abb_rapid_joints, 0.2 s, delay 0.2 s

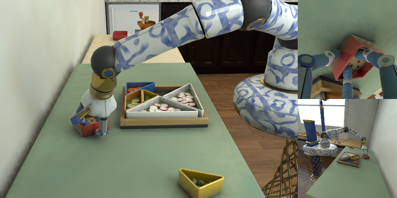R joints -45 69 -49 68 21 52 73, 665 108 29, 22 -41 -88, 40 -79 47, 29, tips 0 -23 146, 19 11 147, -19 12 146. Torso joints 531. Base. Camera 553 842 459, -5 -90 -43, -100 6 1
MoveAbsJ [-45.2,68.9,-48.6,67.6,21.5,52.0,73.4], vmax, fine, tool0;
g_MoveTo 29.2;
Set_thumb [0.0,-22.9,146.4];
Set_index [19.5,11.4,146.8];
Set_middle [-19.0,11.8,146.4];
Set_torso [531.4];
Set_base [0.0,0.0,0.0];

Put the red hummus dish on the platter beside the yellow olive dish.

MoveAbsJ [-45.1,68.9,-48.6,67.7,21.6,51.9,73.4], vmax, fine, tool0;
g_MoveTo 19.5;
Set_thumb [0.0,-18.9,146.4];
Set_index [14.4,8.4,146.8];
Set_middle [-15.0,8.8,146.4];
Set_base [-0.1,0.0,0.0];
